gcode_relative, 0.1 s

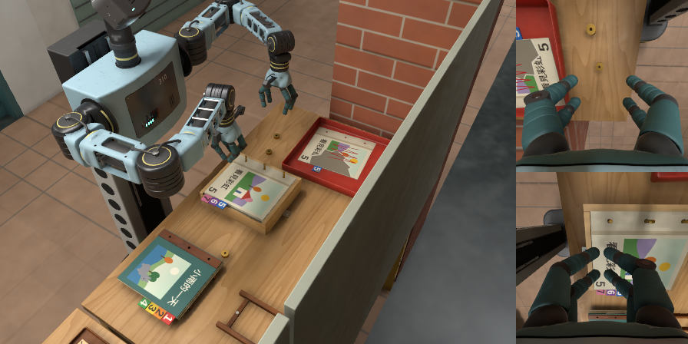R 300 74 131, 0 7 -100, 100 -4 0, 5, tips 18 -11 131, 19 10 131, -19 10 131, -19 -10 131. L 311 350 131, 0 -13 -99, -100 4 0, 65, tips 19 40 131, 19 -41 131, -19 -41 131, -19 40 131. Base. Camera 901 -709 1048, -38 59 -71, 86 50 -5

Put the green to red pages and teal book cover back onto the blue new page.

T1 G91 G1 X-0.1 Y-21.3 Z-0.5 A0.0 B0.0 C0.0 S0.0
T1 M100 (thumb) -0.1 5.1 -0.1
T1 M100 (index) 0.0 -3.7 0.0
T1 M100 (middle) 0.0 -4.5 0.8
T1 M100 (ring) 0.0 3.4 0.1
T2 G91 G1 X-0.1 Y-21.4 Z0.2 A0.0 B0.0 C0.0 S71.5
T2 M100 (thumb) 0.0 5.1 0.0
T2 M100 (index) 0.0 -5.4 0.0
T2 M100 (middle) 0.0 -5.4 -0.3
T2 M100 (ring) 0.0 4.7 0.0
